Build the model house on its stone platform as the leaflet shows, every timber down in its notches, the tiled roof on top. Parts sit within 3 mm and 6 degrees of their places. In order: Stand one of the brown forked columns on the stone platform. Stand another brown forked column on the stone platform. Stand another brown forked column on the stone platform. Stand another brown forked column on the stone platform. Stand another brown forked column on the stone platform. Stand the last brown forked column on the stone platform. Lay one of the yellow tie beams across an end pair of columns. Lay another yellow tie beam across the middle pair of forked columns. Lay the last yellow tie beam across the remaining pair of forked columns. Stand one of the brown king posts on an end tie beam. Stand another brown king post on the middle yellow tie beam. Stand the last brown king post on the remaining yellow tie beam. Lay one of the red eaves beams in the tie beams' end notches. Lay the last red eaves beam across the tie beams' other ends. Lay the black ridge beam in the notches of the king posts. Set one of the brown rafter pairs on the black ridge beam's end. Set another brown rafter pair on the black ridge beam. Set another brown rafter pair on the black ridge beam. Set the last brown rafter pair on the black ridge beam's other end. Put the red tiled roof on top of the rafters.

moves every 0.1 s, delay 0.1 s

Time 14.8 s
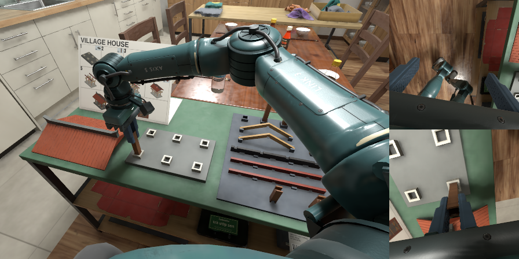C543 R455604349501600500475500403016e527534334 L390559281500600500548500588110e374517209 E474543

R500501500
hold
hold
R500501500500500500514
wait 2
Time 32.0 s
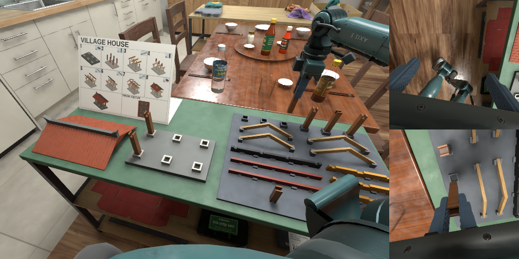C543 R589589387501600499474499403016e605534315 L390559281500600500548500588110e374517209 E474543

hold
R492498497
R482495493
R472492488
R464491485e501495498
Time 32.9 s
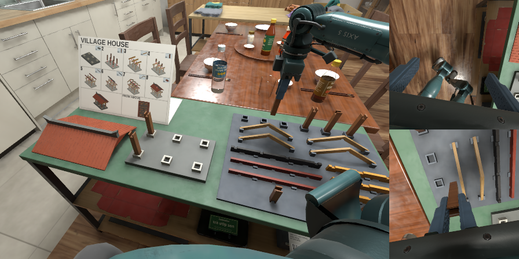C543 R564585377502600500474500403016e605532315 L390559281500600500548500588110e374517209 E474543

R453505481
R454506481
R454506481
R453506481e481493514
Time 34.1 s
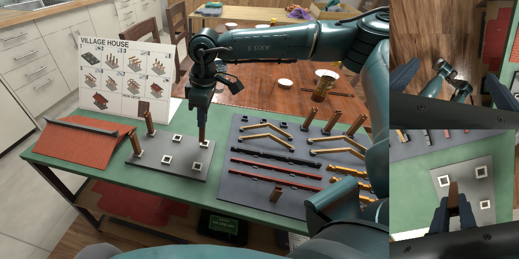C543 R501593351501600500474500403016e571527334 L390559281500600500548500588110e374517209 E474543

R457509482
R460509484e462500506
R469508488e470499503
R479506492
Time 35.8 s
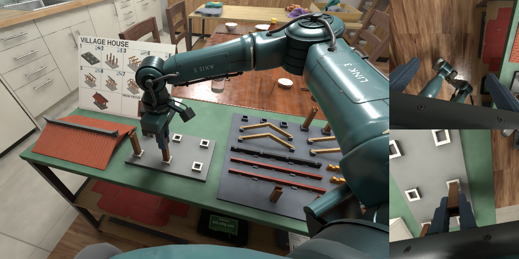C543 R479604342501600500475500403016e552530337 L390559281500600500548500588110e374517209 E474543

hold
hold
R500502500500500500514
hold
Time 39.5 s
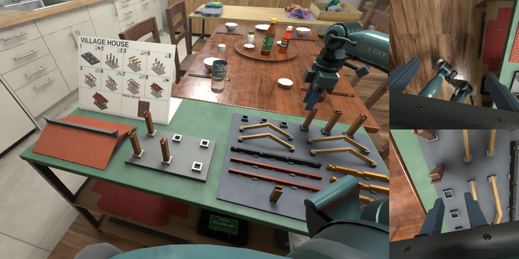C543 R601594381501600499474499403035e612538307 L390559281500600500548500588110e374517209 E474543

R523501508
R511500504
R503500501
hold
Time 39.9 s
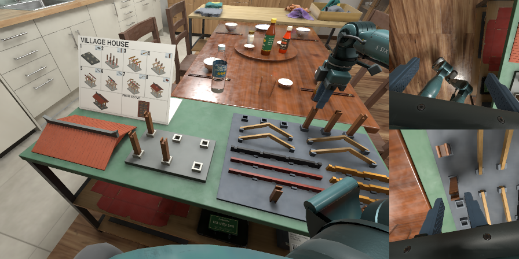C543 R607595383501600499475499403035e611537308 L390559281500600500548500588110e374517209 E474543

hold
R500509500
R500517500
R499521500
R499521501
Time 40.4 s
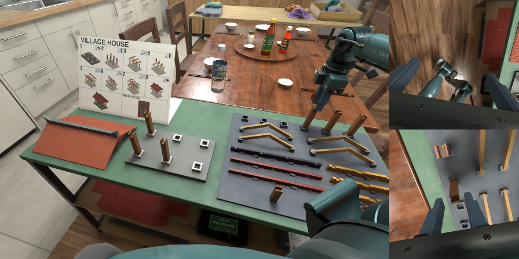C543 R607600382502600499474499403035e611539308 L390559281500600500548500588110e374517209 E474543

R500516501e498500502
R500511500e498499501
Re499499500
R500501500
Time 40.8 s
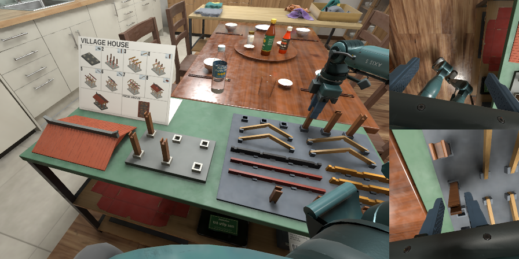C543 R607607382502600499475499403035e611539309 L390560281500600500548500588110e374517209 E474543

hold
R500500500500501501466
hold
R500500500500500500500
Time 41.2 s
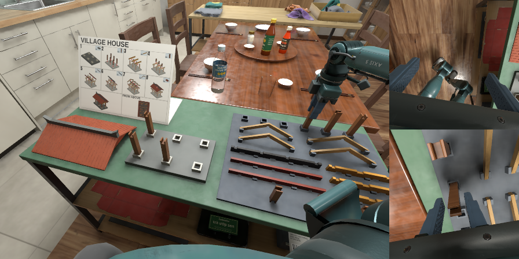C543 R607606383501600499474499403025e611539309 L390559281500600500548500588110e374517209 E474543

hold
hold
hold
R500498500
R500491500
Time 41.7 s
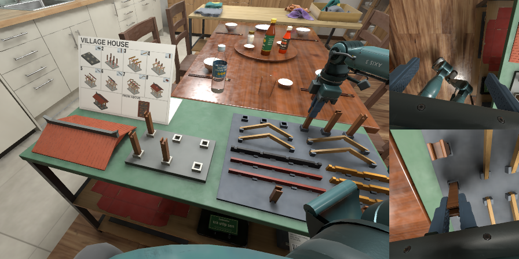C543 R607606383501600499474499403016e611539309 L390559281500600500548500588110e374517209 E474543

R500482500
R500472499
R500467499
R500470500
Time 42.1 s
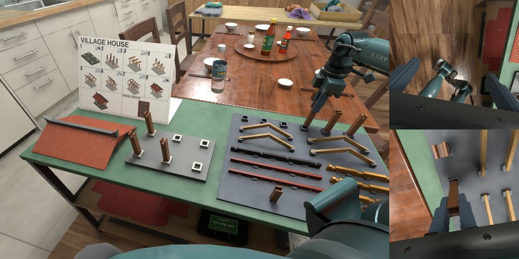C543 R607597382501600499474499403016e612537308 L390559281500600500548500588110e374517209 E474543

R501478500
R500489500
hold
hold
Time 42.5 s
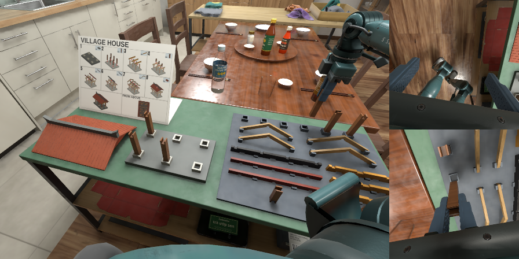C543 R607589382501600499474499403016e611536308 L390559281500600500548500588110e374517209 E474543

R500500500
R499500500
R491499499
R480497497
R468495495
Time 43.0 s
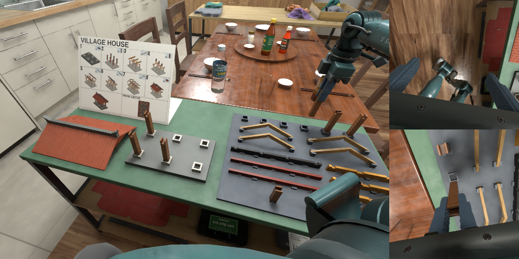C543 R604588382501600499474499403016e612536308 L390559281500600500548500588110e374517209 E474543

R459495494
R453495494
R449494494e492493509
R448494493e491490509
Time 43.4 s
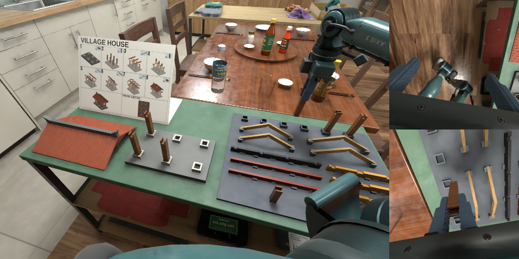C543 R585586380501600499474500403016e610535310 L390559281500600500548500588110e374517209 E474543

R449496493e489494512
R450499493e487494513
R449502493
R448503493
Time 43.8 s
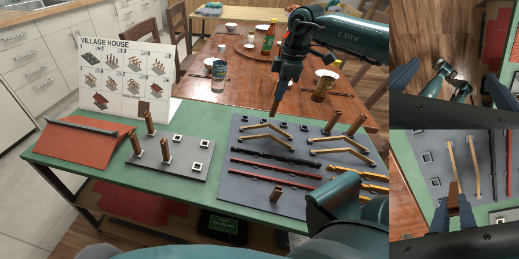C543 R562585376501600499474500404016e604531316 L390559281500600500548500588110e374517209 E474543

R449506493500499500500
R449508494
R449508493
R449508493
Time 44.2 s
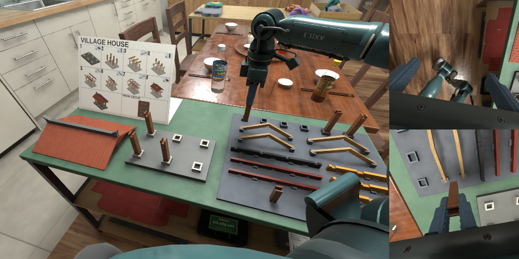C543 R539588373501600499475500403016e593530324 L390559281500600500548500588110e374517209 E474543

R450508494e468495518
R450508494e465494517
R449508493
R449508493
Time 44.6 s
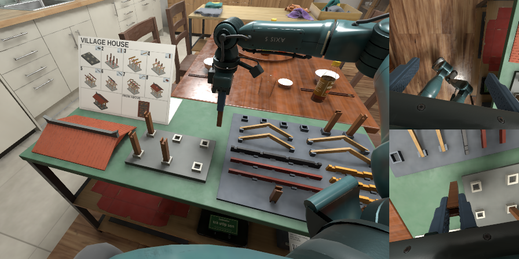C543 R516592370501600499475500403016e577528332 L390559281500600500548500588110e374517209 E474543

R450508494
R452510494
R456511494
R466509496
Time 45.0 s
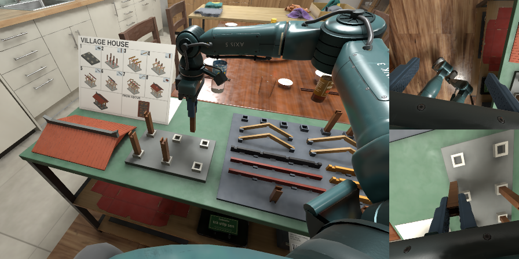C543 R494596367501600499475500403016e559530336 L390559281500600500548500588110e374517209 E474543

R477507497
R488503498
hold
R500500500
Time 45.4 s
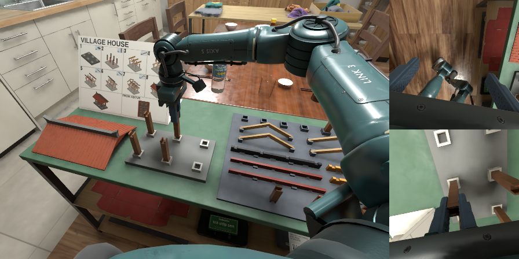C543 R485598366501600500475500403016e554531337 L390559281500600500548500588110e374517209 E474543

hold
R500501501
R500504501
R500508501
R500508501
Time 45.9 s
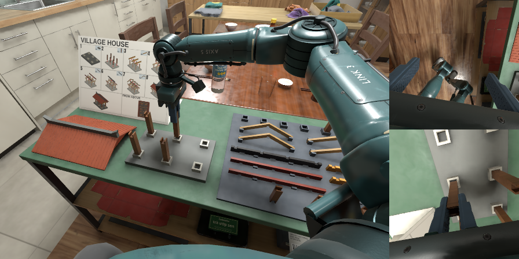C543 R485600366501600500475500403016e553532337 L390559281500600500548500588110e374517209 E474543

R500506501
R500506500
R500508500
R500507500
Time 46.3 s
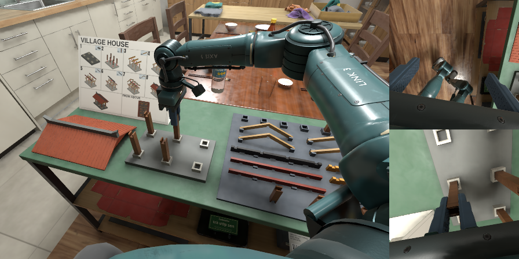C543 R485603366501600500475500403016e553533337 L390559281500600500548500588110e374517209 E474543

R500505500
R500503500
hold
hold
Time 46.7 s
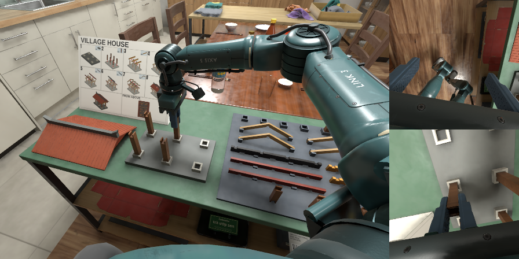C543 R485605366501600500475500403016e553534338 L390559281500600500548500588110e374517209 E474543

R500501500500500500514
hold
R500501500
hold
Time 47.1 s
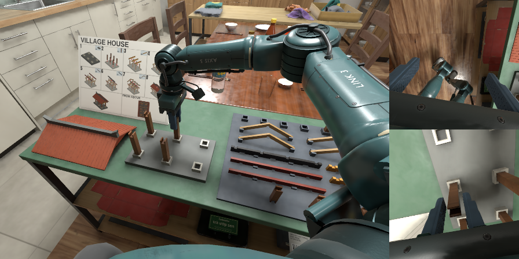C543 R485605366501600500475500403030e553534337 L390559281500600500548500588110e374517209 E474543

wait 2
R500490500
R500480499500500500505
R502472499
R504470500e506483497
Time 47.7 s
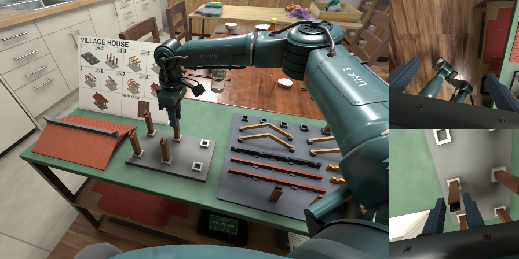C543 R486599366501600500475500403034e554530337 L390559281500600500548500588110e374517209 E474543

R512478501
R522488502
R536496503500500500500
R545500504
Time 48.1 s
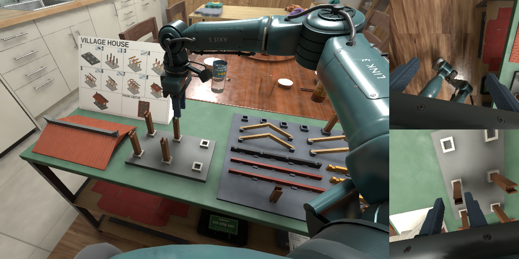C543 R493591367501600500475500403035e563527335 L390559281500600500548500588110e374517209 E474543

R550502504
R552502504
R553502504
R553502504e539503482
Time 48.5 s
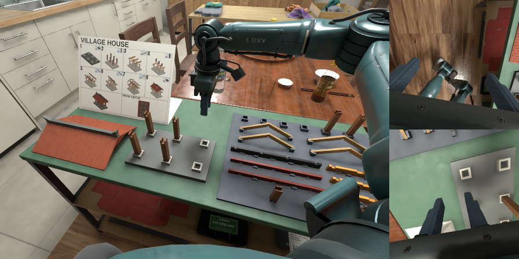C543 R516591369500600500475500403035e583529330 L390559281500600500548500588110e374517209 E474543

R553502504e537503480
R553501505
R553502504
R552502504
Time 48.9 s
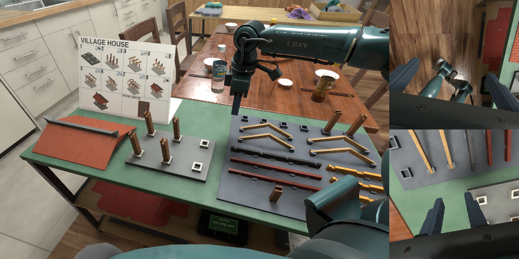C543 R540592371500600500475500403035e598532321 L390559281500600500548500588110e374517209 E474543

R552502505
R553502505
R553502504
R553502504
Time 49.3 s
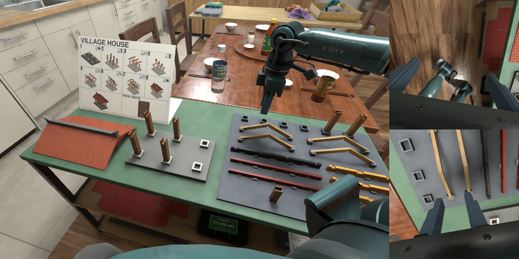C543 R563593373500600500475500403035e609536311 L390559281500600500548500588110e374517208 E474543

R552501504
R552501504
R553502504
R552503505
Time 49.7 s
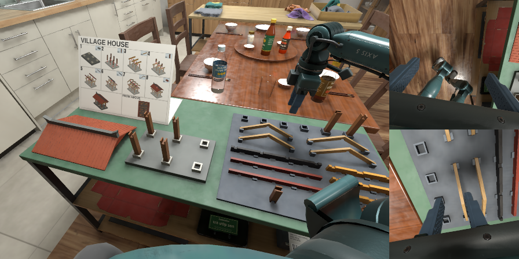C543 R587594375501600499475500403035e614538304 L390559281500600500548500588110e374517209 E474543

R552502505
R552502504
R550502504
R546502504
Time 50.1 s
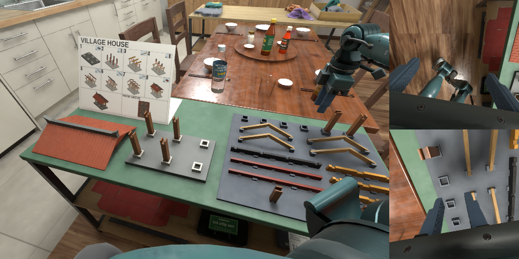C543 R610595376501600499475499403035e616539302 L390559281500600500548500588110e374517209 E474543

R536501504
R526501503
R513500502
hold
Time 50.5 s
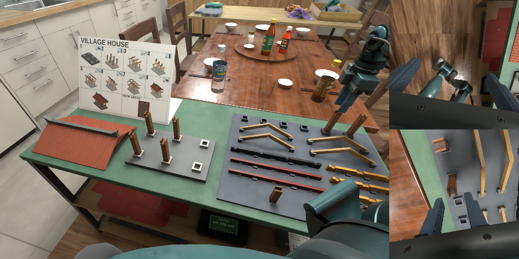C543 R625595378501600499475499403035e615539304 L390559281500600500548500588110e374517209 E474543

hold
hold
R500509499
R500517499500501500500
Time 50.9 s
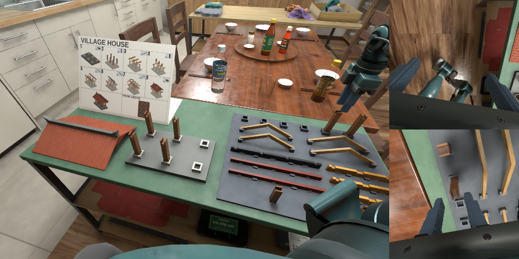C543 R625595378501600499475500403035e615539304 L390559281500600500548500588110e374517209 E474543

R500521500
R500521500
R499516500
R500510500
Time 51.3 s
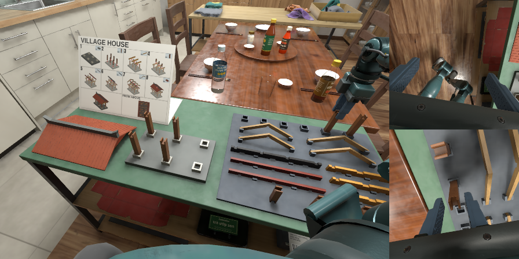C543 R625604377501600499474499403035e615540304 L390559281500600500548500588110e374517208 E474543

R500505500
hold
R500500500
R500500500500500500466
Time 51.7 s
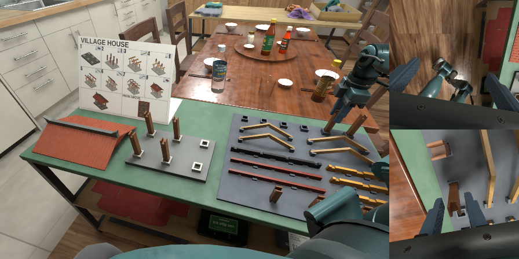C543 R625606377501600499474499403035e614541304 L390559281500600500548500588110e374517209 E474543

hold
hold
hold
hold
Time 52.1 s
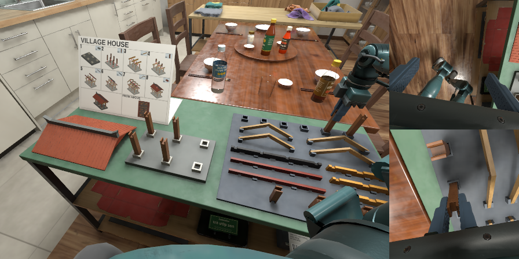C543 R625606377501600499474499403015e614541304 L390559281500600500548500588110e374517209 E474543

hold
R500498500
R500491500
R500482500
R500472500
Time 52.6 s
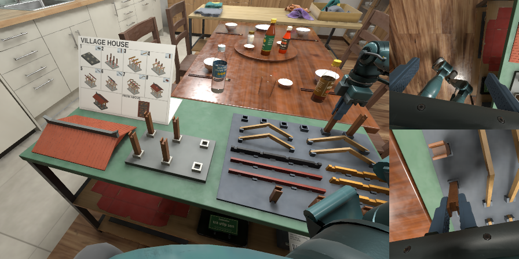C543 R625602378501600499474500403015e615540304 L390559281500600500548500588110e374517208 E474543

R500467499
R500471499
R500478500
R500488501
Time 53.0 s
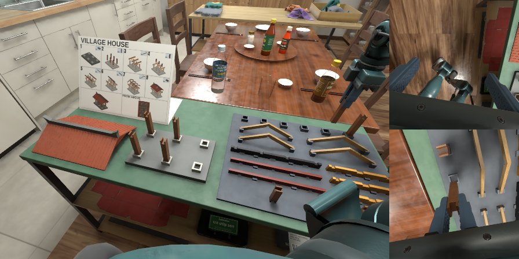C543 R625590377501600499474500403015e615539303 L390559281500600500548500588110e374517209 E474543

hold
hold
hold
R491499496500498500500
R480498493500495500500
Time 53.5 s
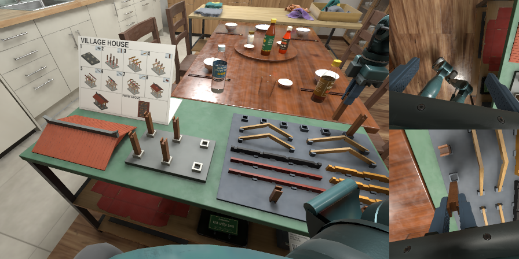C543 R624589377501600499474499403015e615539303 L390559281500600500548500588110e374517209 E474543

R469497489500490500500
R461497486499485500500
R456497485499483500500
R454497484500482501500
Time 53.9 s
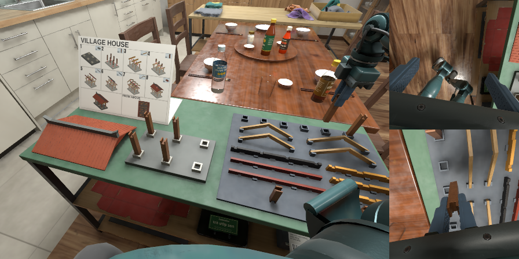C543 R610587372502600499492499400015e618540298 L390559281500600500548500588110e374517209 E474543

R453497483500482501500
R454496484499482501500
R454496484499481500500
R453497484500481500500
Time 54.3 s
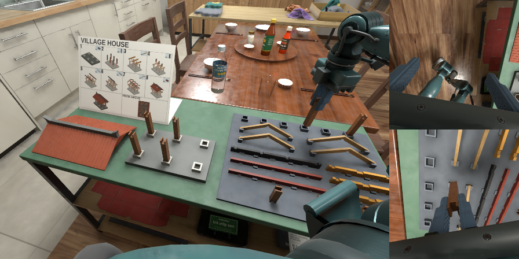C543 R589586365501600499520499402015e619540297 L390559281500600500548500588110e374517209 E474543

R453497484500482501500
R454498485499482501500
R454499485499482500500
R454501484500482500500e489493516 Le500500499
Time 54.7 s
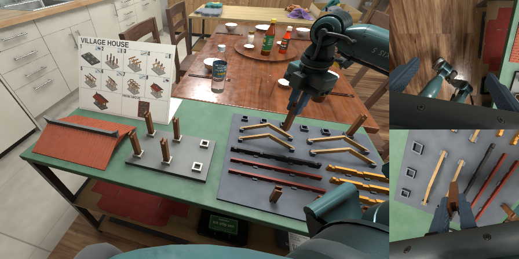C543 R568585358501600499547499412015e615539303 L390559281500600500548500588110e374517209 E474543

R454504484500482501500
R454507485500482501500
R454510485500482500500
R454510485500482500500
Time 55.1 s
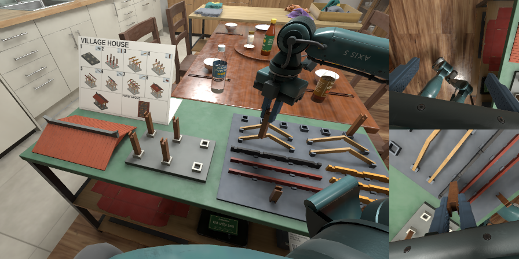C543 R547588351501600500570499428015e609536311 L390559281500600500548500588110e374517209 E474543

R454510484499482500500
R454510484500482501500
R454511485500482501500e470493524
R454511485500482500500
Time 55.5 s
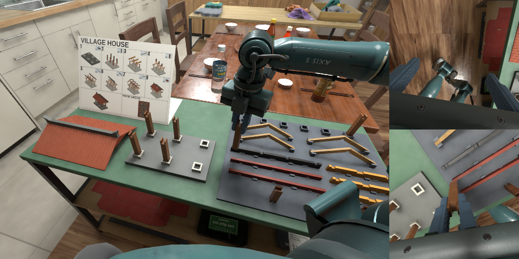C543 R527592344501600500587499450015e596534323 L390559281500600500548500588110e374517209 E474543

R456511485500482500500
R458511486500484501500
R467510489500491501500
R476507492
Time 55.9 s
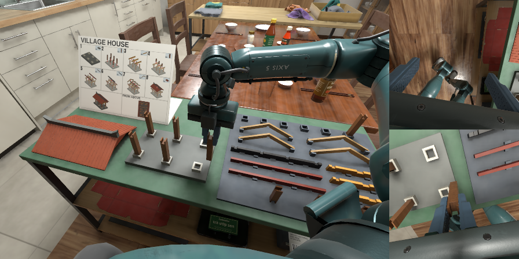C543 R508597337501600500596499474015e580534331 L390559281500600500548500588110e374517209 E474543

R488504496
hold
R500500500
hold
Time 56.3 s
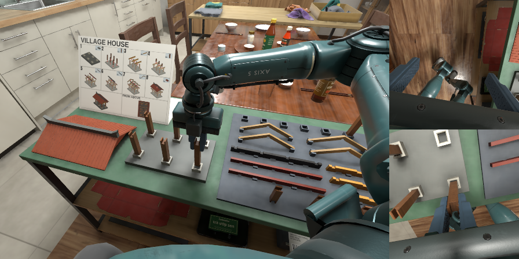C543 R503599335501600500597499474015e577534333 L390559281500600500548500588110e374517209 E474543

R500500500
R500503499499500500500
R500507499499500501500
R500507499
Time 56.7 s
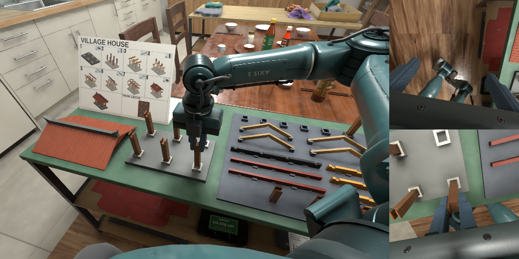C543 R503600335500600499597500474015e578535333 L390559281500600500548500588110e374517209 E474543

R501506500
R500506500
R500507500
R500507500
